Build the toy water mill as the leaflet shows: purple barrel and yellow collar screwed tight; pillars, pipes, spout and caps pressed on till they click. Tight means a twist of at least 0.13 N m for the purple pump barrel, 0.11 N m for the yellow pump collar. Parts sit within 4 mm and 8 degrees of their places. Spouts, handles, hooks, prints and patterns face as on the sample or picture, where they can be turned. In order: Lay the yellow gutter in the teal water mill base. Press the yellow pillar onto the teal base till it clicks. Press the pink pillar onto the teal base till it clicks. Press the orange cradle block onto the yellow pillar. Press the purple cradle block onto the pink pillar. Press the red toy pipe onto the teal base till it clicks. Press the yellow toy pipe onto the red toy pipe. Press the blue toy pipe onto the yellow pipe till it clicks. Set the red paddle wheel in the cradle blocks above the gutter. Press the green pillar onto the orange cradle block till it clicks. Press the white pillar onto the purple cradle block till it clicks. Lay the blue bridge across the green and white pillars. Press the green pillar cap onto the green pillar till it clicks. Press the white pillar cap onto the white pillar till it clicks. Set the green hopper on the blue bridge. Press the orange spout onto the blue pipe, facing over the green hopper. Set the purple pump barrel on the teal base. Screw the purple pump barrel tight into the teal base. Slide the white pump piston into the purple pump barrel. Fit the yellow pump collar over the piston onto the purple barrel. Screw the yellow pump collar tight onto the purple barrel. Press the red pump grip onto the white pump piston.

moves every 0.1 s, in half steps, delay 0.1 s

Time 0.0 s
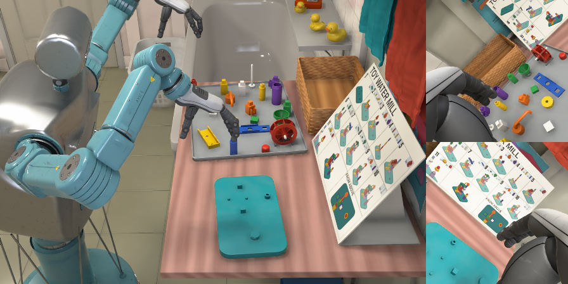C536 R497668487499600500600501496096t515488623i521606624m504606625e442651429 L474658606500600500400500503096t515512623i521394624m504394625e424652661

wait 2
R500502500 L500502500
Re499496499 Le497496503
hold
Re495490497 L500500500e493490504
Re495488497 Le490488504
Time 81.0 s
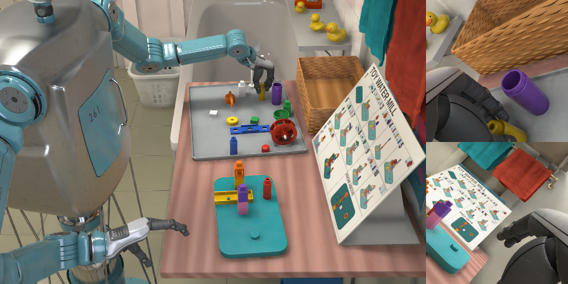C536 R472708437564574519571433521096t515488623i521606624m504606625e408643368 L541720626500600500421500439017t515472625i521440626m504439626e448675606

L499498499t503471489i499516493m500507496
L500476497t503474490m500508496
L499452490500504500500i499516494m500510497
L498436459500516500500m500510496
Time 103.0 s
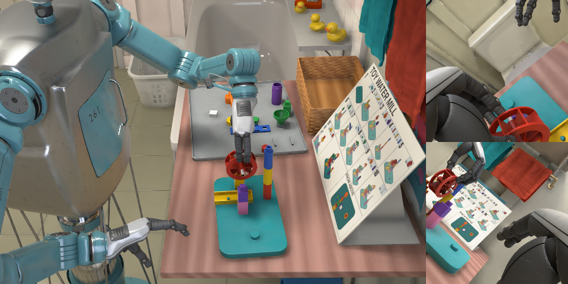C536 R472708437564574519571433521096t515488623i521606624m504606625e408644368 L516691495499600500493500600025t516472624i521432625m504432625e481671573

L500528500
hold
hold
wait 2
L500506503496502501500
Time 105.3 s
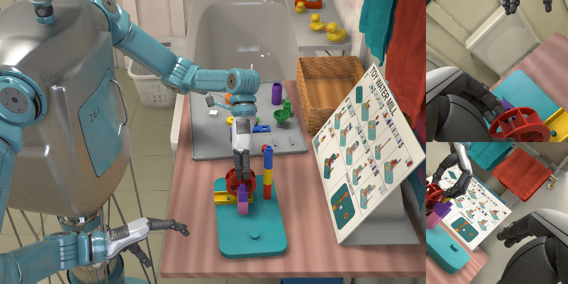C536 R472708437564574519571433521096t515488623i521606624m504606625e408644368 L516702496500600496496504600031t515475624i521430626m504429625e475676575

L502460523500492500500t500503500
L504458564500478500500
L507468607501464501500
L511486630501456501500
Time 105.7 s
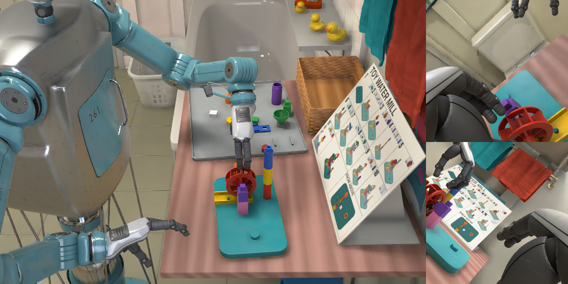C536 R472708437564574519571433521096t515488623i521606624m504606625e408644368 L517696502501600496488504599035t515478624i521428626m504428625e475675580

L517498633503452500500e441494590
L525508630503452500500
L533514629501452501500
L538518630501450501500
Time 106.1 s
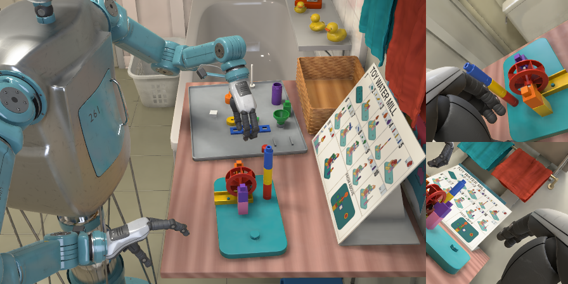C536 R472708437564574519571433521096t515488623i521606624m504606625e408643368 L520694529502600497456503590035t515478624i521428626m504428625e463673599

L544520627501450501500
L550522622503452500500
L556524619503452500500
L562526617501450501500e490496509
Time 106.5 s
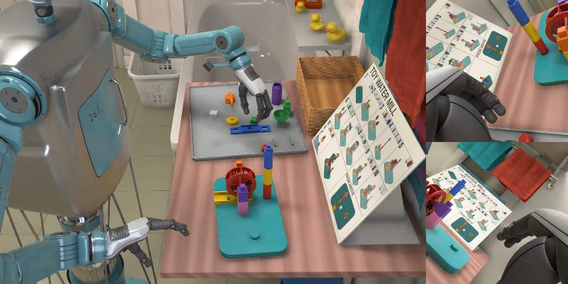C536 R472708437564574519571433521096t515488623i521606624m504606625e408643368 L531699559501600498424502565035t515478624i521428626m504428625e452669612

L567528614501450501500e503502497
L572530610503452500500
L576528606503454500500
L574526592501458501500
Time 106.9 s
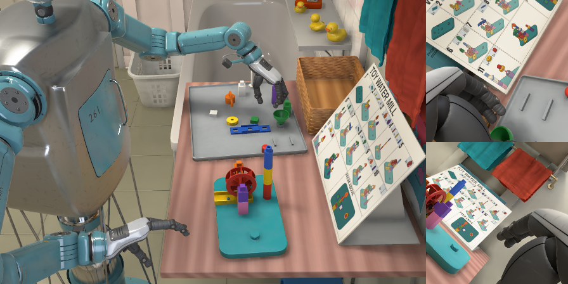C536 R472708437564574519571433521096t515488623i521606624m504606625e408644368 L543704581501600499408501538035t515478624i521428626m504428625e453669611

L568524576501464501500
L552518555503474500500
L538514536503482500500
L520506517501490499500
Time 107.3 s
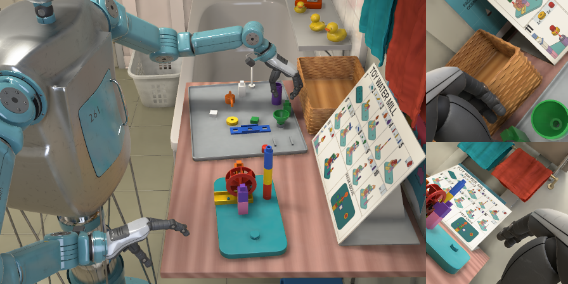C536 R472708437564574518571433521096t515488623i521606624m504606625e408644368 L556709598499600499401500513035t515478624i521428626m504428625e462668607

L508502503
hold
hold
hold
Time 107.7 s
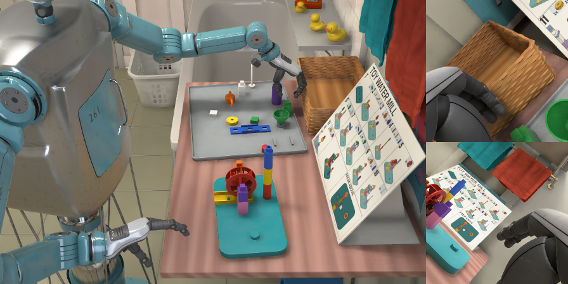C536 R472708437564574518571433521096t515488623i521606624m504606625e408644368 L559710600500600500400500509035t515478624i521428626m504428625e464667605

L500518500t500499500i500501500m500501500
L500534500
L500544500
L500544500
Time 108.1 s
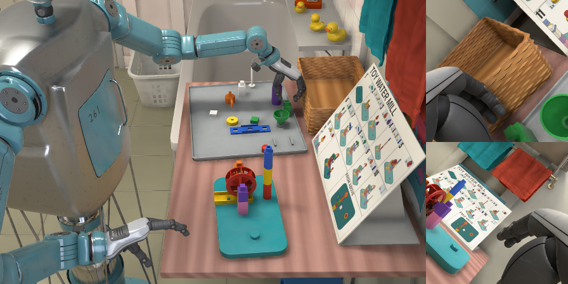C536 R472708437564574519571433521096t515488623i521606624m504606625e408644368 L559714600500600500400500509034t515478624i521429626m504429625e464668605

L499540499
L500528500
L500514500
hold
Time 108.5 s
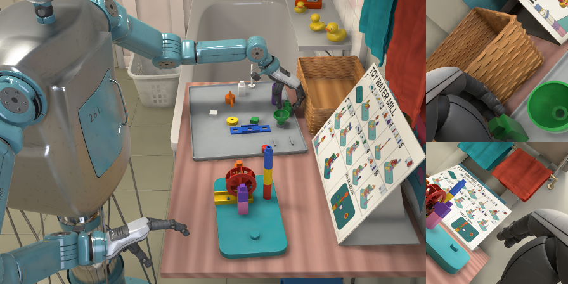C536 R472708437564574519571433521096t515488623i521606624m504606625e408644368 L559722600500600500400500509034t515477624i521429626m504429625e464670602

hold
L500500500
hold
Lt500496500i500506500m500505500
hold
Li500506500m500505500
Lt500497501i500506500m500505500
